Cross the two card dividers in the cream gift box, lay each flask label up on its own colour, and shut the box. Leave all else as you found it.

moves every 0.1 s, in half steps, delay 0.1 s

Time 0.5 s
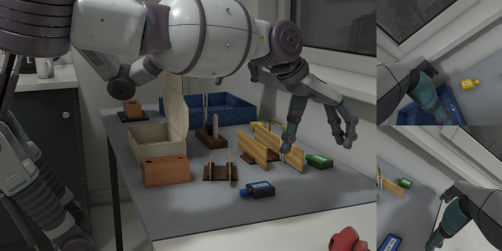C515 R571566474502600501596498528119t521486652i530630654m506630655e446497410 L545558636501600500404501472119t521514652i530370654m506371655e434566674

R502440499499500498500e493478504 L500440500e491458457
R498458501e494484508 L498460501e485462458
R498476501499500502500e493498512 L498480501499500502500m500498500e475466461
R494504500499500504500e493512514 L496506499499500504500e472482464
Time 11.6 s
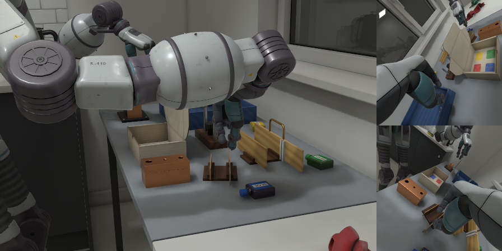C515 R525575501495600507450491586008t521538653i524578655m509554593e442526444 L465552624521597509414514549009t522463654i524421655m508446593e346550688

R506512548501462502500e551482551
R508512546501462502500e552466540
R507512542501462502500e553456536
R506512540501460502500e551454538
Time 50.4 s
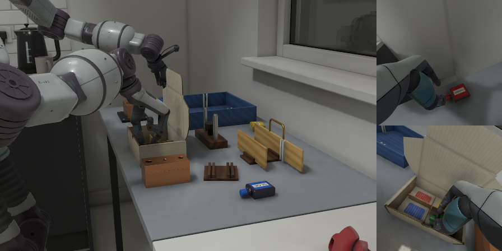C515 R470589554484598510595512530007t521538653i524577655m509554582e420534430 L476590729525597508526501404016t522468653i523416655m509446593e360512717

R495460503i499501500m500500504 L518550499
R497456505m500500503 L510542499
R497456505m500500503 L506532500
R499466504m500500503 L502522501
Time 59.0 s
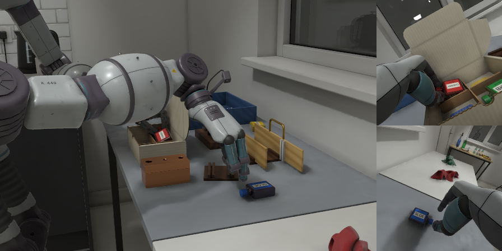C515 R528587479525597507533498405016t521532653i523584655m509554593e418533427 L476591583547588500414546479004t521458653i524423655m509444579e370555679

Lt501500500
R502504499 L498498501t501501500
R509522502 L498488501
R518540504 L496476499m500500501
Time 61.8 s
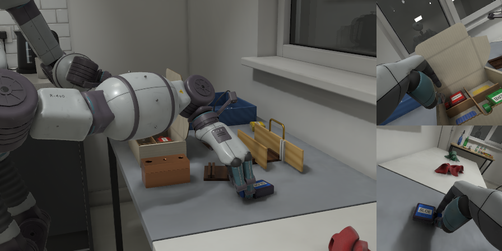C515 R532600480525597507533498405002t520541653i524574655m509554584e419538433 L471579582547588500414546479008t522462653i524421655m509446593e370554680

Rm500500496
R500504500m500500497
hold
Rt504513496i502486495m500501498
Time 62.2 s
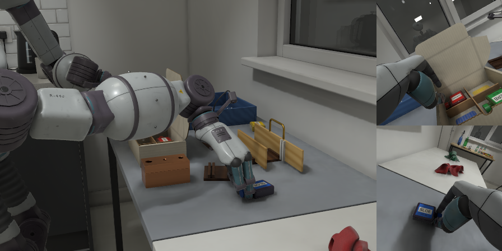C515 R532600480525597507533498406002t520541653i524574655m509554580e419538433 L471579582547588500414546479008t522462653i524421655m509446593e370554680

Rt504516495i502483494m500502498
Rt505519494i503481493
R501504502500502500500t505522493i503479492
R501494502t506526491i505475490 L492494510501506502500
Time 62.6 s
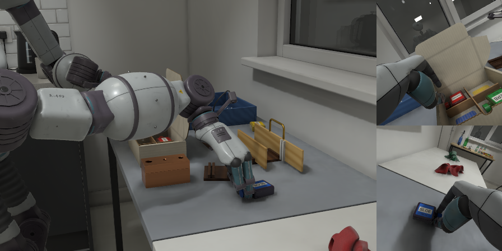C515 R532600480525597507532498405003t521541653i524573655m509556578e419538433 L471579582547588500414546479008t522462653i524421655m509446593e370554680

R500478500t506527490i505474489 L475484531504514507500
R500454500500498500500t505524491i503476490 L462480553507522511500
R497432503t504516495i498482493m500500499e509476481 L455486566510528514500e480402605
R485424512499490502500t505510497i499488496 L458492569512532515500e483386608
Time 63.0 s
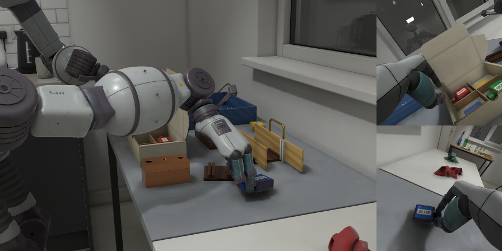C515 R532592481525597507533498406003t521541653i524573655m509556578e419535431 L464576591541591498409541494008t522462653i524422655m509446593e367540696

R469430523498476507500t505515496i502486496 L466492569513534517500
R451442534498466509500t504518494i503483494 L479488563515534517500
R437450535497464511500t503521493i503480492m500500501 L493482560515532517500
R427456538497464511500t503523492i504477491 L511472557517532516500
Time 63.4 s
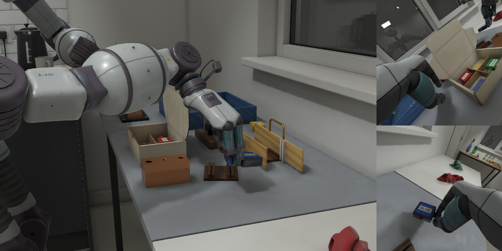C515 R522579487518598509552498414003t523541653i524573655m509556578e417529423 L458574605530595500407530520008t522462653i524422655m509446593e364517714

R421460539496462509500t503526491i504475490e478464456 L525460555518534514500
R414464541496462509500t503527490i505474489e476462457 L531446556518532512500
R407466541496464509500e476466463 L534428559515528510500
R404466544496464509500e478472471 L527420555513520509500
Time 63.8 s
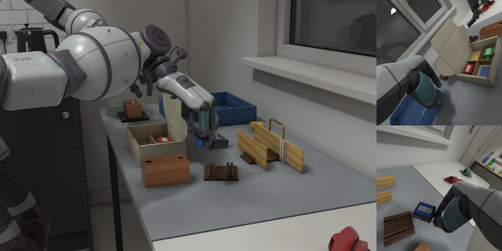C515 R504570495510599509573499431002t522542653i528573655m509556578e412522415 L464562617523597506412518544008t522462653i524422655m509446593e367496722

R401474549495464512500e486478477 L511430543508512506500
R407478555494464510500t507525491i499473488e495488489 L503454526
R415480564494464510500e502498499 L501478512
R424486572494462510500e512510513
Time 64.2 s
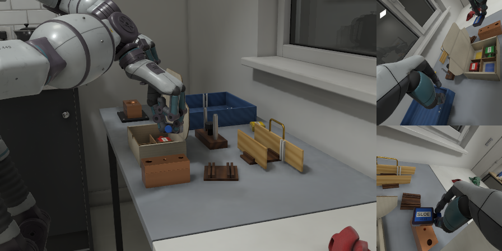C515 R484565507502600506588501453002t520542653i530573655m509556579e411519412 L465552624521597509414514549008t522462653i524422655m509446593e365486725

R435490577492462508500t509526490e524520527
R448496584492464508500e533530541
R459496589492464508500e543536553
R467502594492464508500e547538562
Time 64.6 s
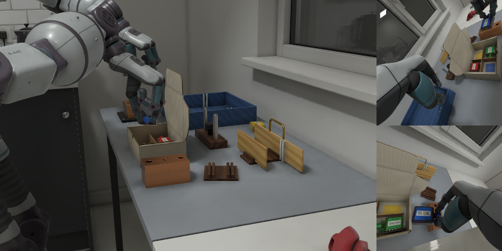C515 R472564524496600499597503478002t521542653i529573655m509556579e417525420 L465552624521597509414514549008t522462653i524422655m509446593e365486725

R474508598491464506500t509526490e551540569
R483508602493464504500e556538578
R488514604491462504500e557534582
R493518607491464504500e556530587
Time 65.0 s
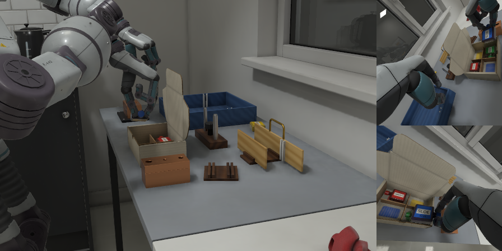C515 R467566544494599490600507504002t524542653i529573655m509556579e429533436 L465552624520597509414514549008t522462653i524422655m509446593e365486725

R500520610492464502500e554524589
R500528595492468502500e541522578
R502532572494476502500e525518557
R503524543498486501500e512508532
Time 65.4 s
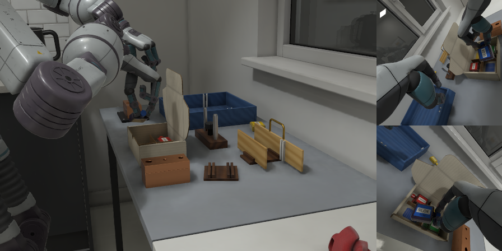C515 R468571564496598482596509526002t524542653i529573655m509556579e438538454 L465552624521597509414514549008t522462653i524422655m509446593e365486725

R500514516t508527490
R499504502
hold
hold
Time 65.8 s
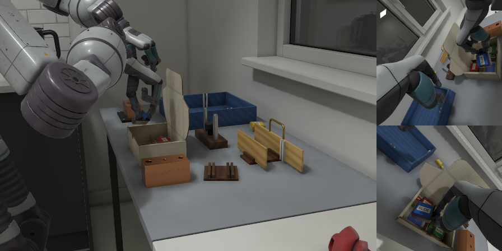C515 R468573566496598482595509528003t527541653i529573655m509556579e439538455 L465552624521597509414514549008t522462653i524422655m509446593e365486725

hold
R502518493504502501500
R503538489509506502500
R500546492
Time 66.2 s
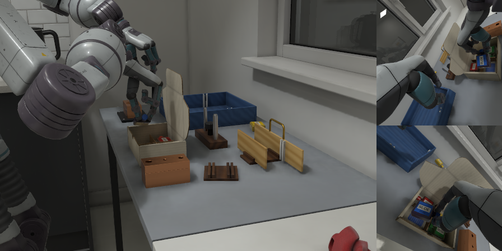C515 R468577566495599484596510527003t528541653i529573655m509556579e436539453 L465552624521597508414514549008t522462653i524422655m509446593e365486725

R496542499506502498500
R495538503
R495534505e491506498
R497528505500500500500
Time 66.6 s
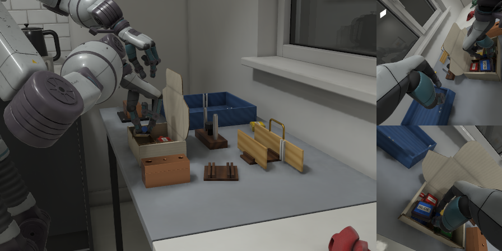C515 R467586566495599487596508526003t528541653i529573655m509556579e432542451 L465552624521597509414514549008t522462653i524422655m509446593e365486725

R501524504
R501522504
R502518506 L500500500
R501510504
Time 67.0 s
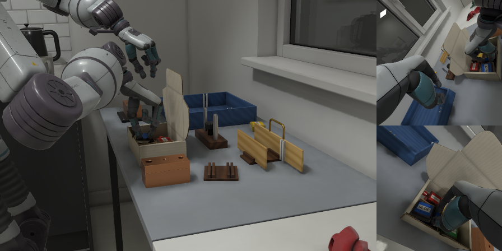C515 R467591567495599486596508526003t528541653i529573655m509556579e431543452 L465552624521597509414514549008t522462653i524422655m509446593e365486725

hold
hold
hold
Rt503527490
hold
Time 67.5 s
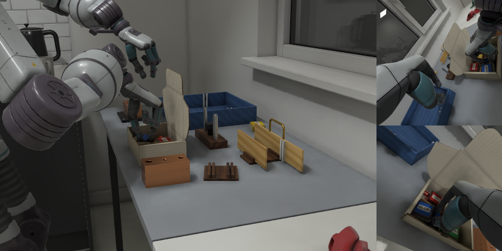C515 R467591567495599487596508526003t527541653i529573655m509556579e431543452 L465552624521597509414514549008t522462653i524422655m509446593e365486725

R500498500
hold
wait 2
Rt502514496i499485495
Rt501500500i500499500
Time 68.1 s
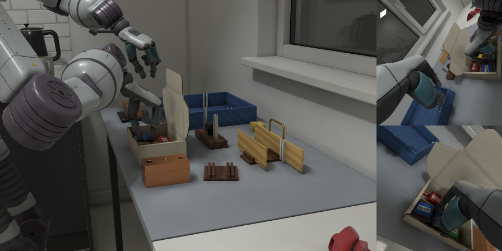C515 R467591567495599487596508526003t527541653i529573655m509556579e431543452 L465552624521597509414514549008t522462653i524422655m509446593e365486725

Rt500499500i501500500
Ri501500500
Rt500500499i500501499
hold
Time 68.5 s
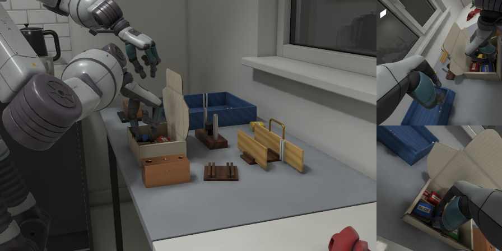C515 R467591567495599487596508526006t527539654i529575656m509556579e431543452 L465552624521597509414514549008t522462653i524422655m509446593e365486725

Rt500498500i500503500
Rt500498500m500500501
R499494498t497499500i497502500m500499506
R497480495t496500500m500498509
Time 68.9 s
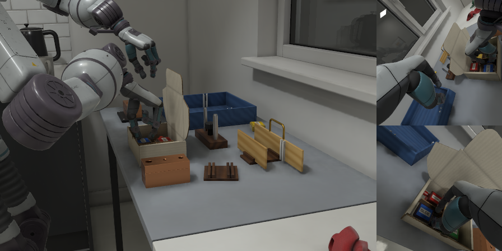C515 R467591567495599487596508526009t527537653i529577655m509556579e431543452 L465552624521597509414514549008t522462653i524422655m509446593e365486725

R497462490t496500500i497501500m500498509
R501446489i497501500m499500507e517480495
R490436486m499501505e516480492
R463438479t499500500e507486486
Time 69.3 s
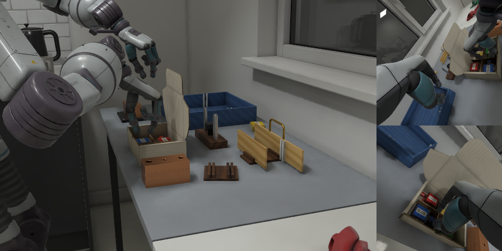C515 R467581565495599487596508526009t522537653i524578655m509554590e433540450 L465552624521597509414514549008t522462653i524422655m509446593e365486725

R446448477m500500502e496494486
R446460483e496498493
R461474492
R481492497
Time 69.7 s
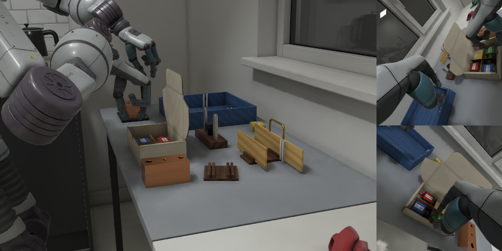C515 R457571561496599487596508526009t522537653i524579655m508554593e432539448 L465552624521597509414514549008t522462653i524422655m509446593e365486725

hold
hold
hold
B500501499
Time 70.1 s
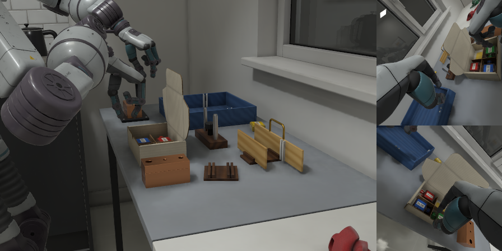C515 R456571561495599487596508526009t522537653i524579655m508554593e432539448 L465552624521597508414514549008t522462653i524422655m509446593e365486725

B499505498
B497511495
B496516492
B495521489
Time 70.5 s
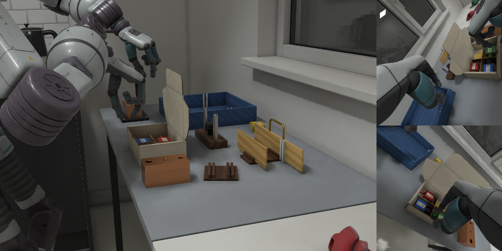C515 R455571562495599487596508525009t522537653i524579655m508554593e429539451 L465552625521597509414514550008t522462653i524422655m509446593e366486729

B494526487
B492530485
B492533484
B492536483
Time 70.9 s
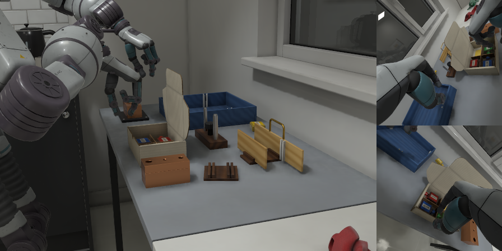C515 R451571569494599487597508521009t522537653i524579655m508554593e421539459 L464552632521597508417514553008t522462653i524422655m509446593e369486740

B491537482
B491538482
B491537482
B492536482
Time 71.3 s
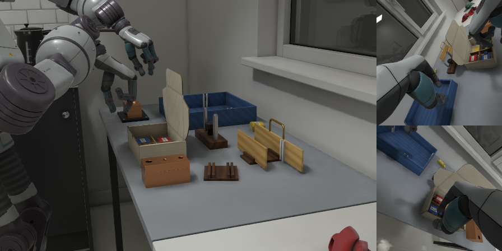C515 R446571580494599487598508516009t522537653i524579655m508554593e410539471 L462552641521597506419514558008t522462653i524422655m509446593e373486754

B492533483
B493531485
B493527487
B494523489
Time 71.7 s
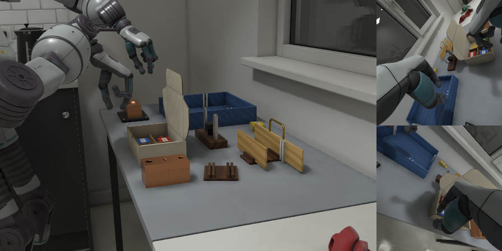C515 R442571589493599488599508511009t522537653i524579655m508554593e402539482 L461552650522597505422514561008t522462653i524422655m509446593e378486766

B496518491
B497513493
B498507496
hold
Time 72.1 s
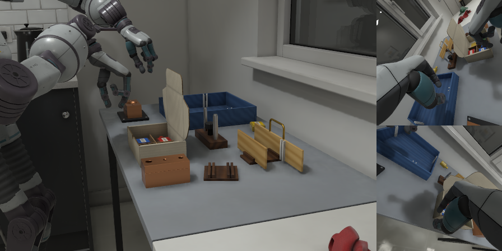C515 R440571594493599488599508509009t522537653i524579655m508554593e398539486 L461552654522597505424514563008t522462653i524422655m509446593e380486771

hold
R505496488499488498500t499499500i499502500 L527512487502490501500t500503500i499497500
R511494480499476498500t500495500i499505500 L558528477504480501500t500506500i499495500
R518494473501468498500t500492500i499508500 L585540467505474503500
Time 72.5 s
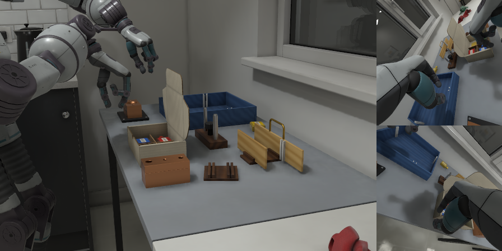C515 R441570592494599487599507515010t521536653i523580655m508554593e397536482 L464554652521598506421513560011t521464653i523420655m509446593e386493767

R522492467501464498500t500493500i499507500 L598544462507470502500
R522492465501462496500 L602546457507468502500e591590414
R519492464501462496500t500498500 L600544455506468500500e590578408
R519492464503462497500 L602538455506468500500e584568403
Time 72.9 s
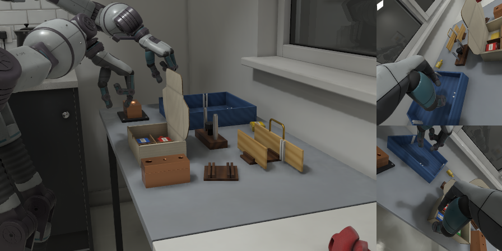C515 R446569586501599486592505540021t521529653i522587655m508554593e393525469 L484563645516598514410509542016t521468653i523417655m509446593e404511751

R521494463503462497500 L602538455506470500500e581562400
R525492460503462497500 L603532452506472500500e576550397
R523494461503462497500 L603534450505476503500e574542396
R527488460505462497500 L607524449504478501500e570528397
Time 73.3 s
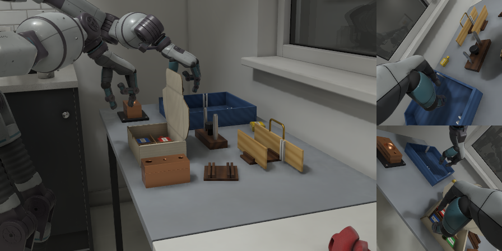C515 R450567578507599487577503563022t521528653i522587655m508554593e388512458 L505571636510597521403505523016t521468653i523417655m509446593e421522730

R524494458504462499500 L603530452504480501500e564522398
R528490456503462497500 L606526456504482499500e559514402
R529492453503462497500 L608526461502484499500e556506405
R530490451506462498500 L609530467502486499500e552500406
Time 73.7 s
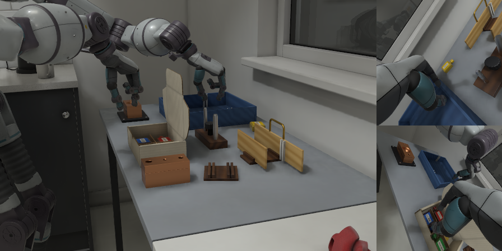C515 R456565570512599492557500582022t521528653i522587655m508554593e383500450 L527577626504597524400502509016t521468653i523417655m509446593e434525709

R532490448506462498500 L610532471502488499500e548496407
R537488445504462499500 L609534475502490499500e543492404
R539488442504462499500 L606536480501490498500e541488404
R542486439504464499500 L592530486501492498500e534484417
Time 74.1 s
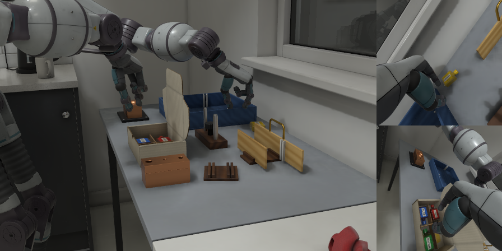C515 R463563559515599498532497595022t521528653i522587655m508554593e381490446 L550584621500597525400500500016t521468653i523417655m509446593e444522688

R545488434504464499500 L566528491501494498500e524488434
R548486430504462499500 L538512496e511492464
R550484429504462501500
R550484429504462501500 L502500501
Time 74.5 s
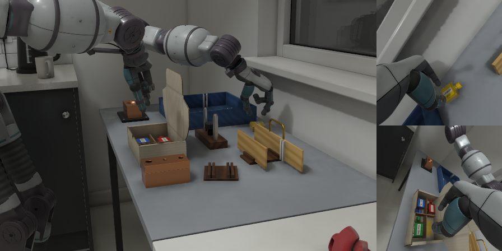C515 R473560545516599506505494600022t521528653i522587655m508554593e382488445 L562588619499596526400501496016t521468653i523417655m509446593e447520678

R552484429504462499500
R553486426502462499500
R553488428502462501500
R552488429502462501500
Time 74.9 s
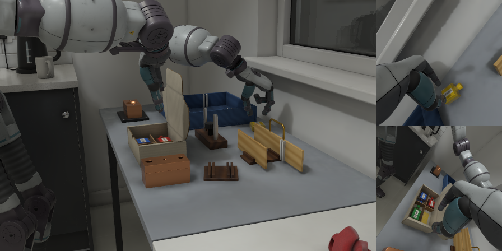C515 R483557530514598513478490597022t521528653i522587655m508554593e389490449 L562588619500597526400502496016t521468653i523417655m509446593e447521679

R550486431501462502500e562500533
R551486433501462502500e568496538
R550486437501462502500e571496541
R542492446499466502500
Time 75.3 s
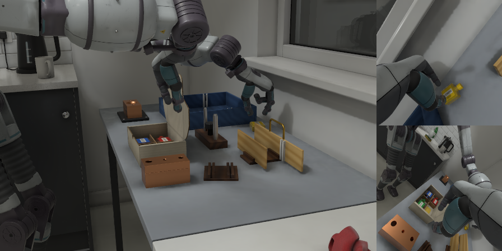C515 R494553516510597521452486587022t521528653i522587655m508554593e402490456 L562587619501597526400502496016t521468653i523417655m509446593e447520678

R533494458499474502500
R519494476498486501500
hold
R498502499
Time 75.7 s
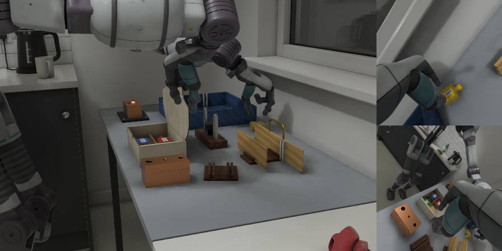C515 R500552509506597523439485578022t521528653i522587655m508554593e409490461 L562588619501597526400502496016t521468653i523417655m509446593e447521679

R500500500496500501500
hold
L501502498
L501510481
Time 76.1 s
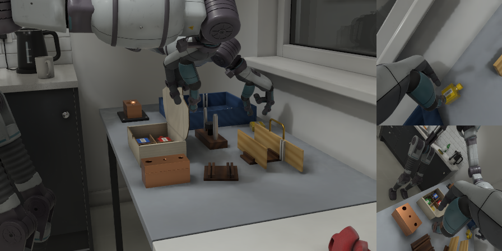C515 R500552509505598521439486578022t521528653i522587655m508554593e409490461 L562588619501597526400502496016t521468653i523417655m509446593e447521678

L501518463
L501526450
L504530451
L502534468
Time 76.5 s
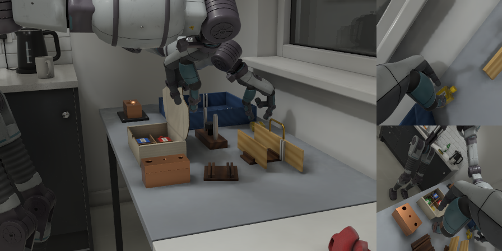C515 R499552509505598521439486578022t521528653i522587655m508554593e409490461 L562592611500597526400501496016t521468653i523417655m509446593e448522669

R500500500 L501536489
L500534500
L499526504
L499514502
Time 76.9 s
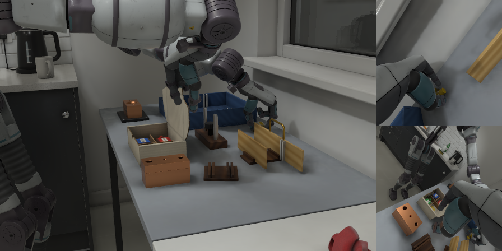C515 R500552509505598521439486578022t521528653i522587655m508554593e409490461 L562599609500596526400501496016t521468653i523417655m509446593e447524665

hold
hold
L500500500498500501500
hold
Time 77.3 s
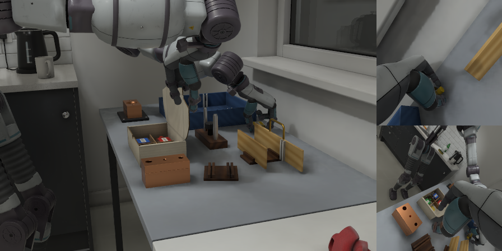C515 R499552508505598521439486578022t521528653i522587655m508554593e409490461 L562600609501597526400502496016t521468653i523417655m509446593e447524665

hold
Lt500499500i500501500
Lt500495500i501504500
hold
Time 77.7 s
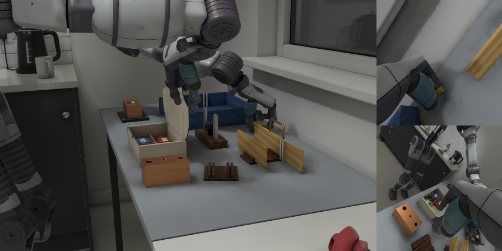C515 R499552508505598521439486578022t521528653i522587655m508554593e409490461 L562600609500597525400501496014t522467653i523418655m509446593e447524665

Li500504500
Lt500497500i500504500
Li500504500
Lt500497500i501504500
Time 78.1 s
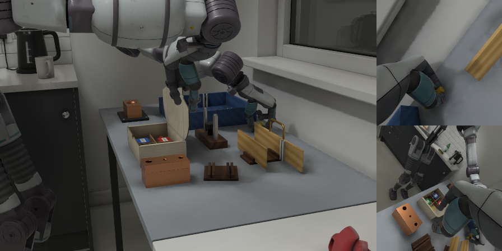C515 R499552508505598521439486578022t521528653i522587655m508554593e409490461 L562600609500597525400501496007t522462653i524423655m509446593e447524665

Lt500497500i501504500
Lt500497500i501504500
Lt500492498i501508497m500500498
Lt502482494i503518493m500501496
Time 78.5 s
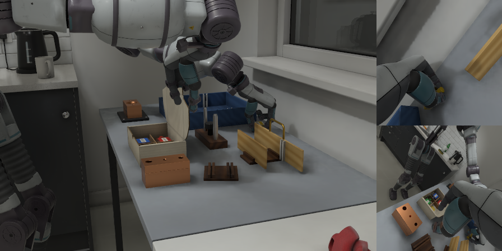C515 R499552508505598521439486578022t521528653i522587655m508554593e409490461 L562600609500597525400501496004t522461653i524426655m509446593e447524665

Lt503474490i504525489
R500500500 Li504524490m500500496
Lt503475491i505525490m500500496
Lm500500496
